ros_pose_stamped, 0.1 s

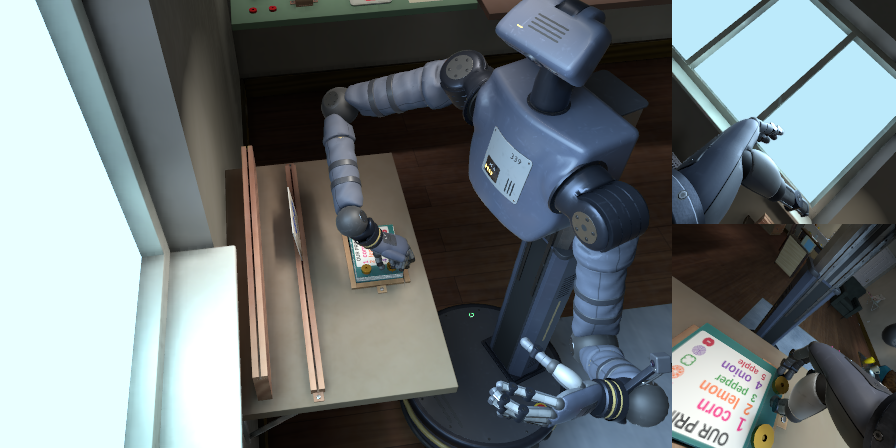R 306 -135 46, 0 1 -100, -94 34 0, 32, tips 15 23 125, 23 70 125, 6 70 126, -10 40 66, -22 39 59. L 392 380 444, 48 -87 13, -83 -50 -26, 96, tips 15 12 123, 21 -106 124, 4 -106 125, -13 -107 122, -28 -104 102. Camera 826 687 1313, -27 -60 -75, -90 43 -2
right_pose: {position: {x: 0.3059, y: -0.1345, z: 0.0464}, orientation: {x: -0.576, y: 0.818, z: 0.004, w: 0.004}}
right_gripper: {position: 0.0319}
right_thumb: {thumb_x: 0.0147, thumb_y: 0.0231, thumb_z: 0.1245}
right_index: {index_x: 0.0234, index_y: 0.0701, index_z: 0.1253}
right_middle: {middle_x: 0.0057, middle_y: 0.0699, middle_z: 0.1256}
right_ring: {ring_x: -0.0098, ring_y: 0.0404, ring_z: 0.0657}
right_little: {little_x: -0.0215, little_y: 0.0395, little_z: 0.0594}
left_pose: {position: {x: 0.3921, y: 0.3802, z: 0.4437}, orientation: {x: 0.521, y: -0.407, z: 0.691, w: 0.291}}
left_gripper: {position: 0.0960}
left_thumb: {thumb_x: 0.0150, thumb_y: 0.0120, thumb_z: 0.1231}
left_index: {index_x: 0.0211, index_y: -0.1056, index_z: 0.1242}
left_middle: {middle_x: 0.0039, middle_y: -0.1062, middle_z: 0.1253}
left_ring: {ring_x: -0.0126, ring_y: -0.1069, ring_z: 0.1215}
left_little: {little_x: -0.0282, little_y: -0.1044, little_z: 0.1022}

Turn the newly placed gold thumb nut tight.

right_pose: {position: {x: 0.3053, y: -0.1344, z: 0.0465}, orientation: {x: -0.751, y: 0.660, z: 0.002, w: -0.001}}
right_gripper: {position: 0.0317}
right_thumb: {thumb_x: 0.0146, thumb_y: 0.0232, thumb_z: 0.1245}
right_middle: {middle_x: 0.0057, middle_y: 0.0698, middle_z: 0.1256}
right_ring: {ring_x: -0.0098, ring_y: 0.0404, ring_z: 0.0659}
right_little: {little_x: -0.0209, little_y: 0.0396, little_z: 0.0584}
left_pose: {position: {x: 0.3919, y: 0.3803, z: 0.4435}, orientation: {x: 0.520, y: -0.407, z: 0.692, w: 0.292}}
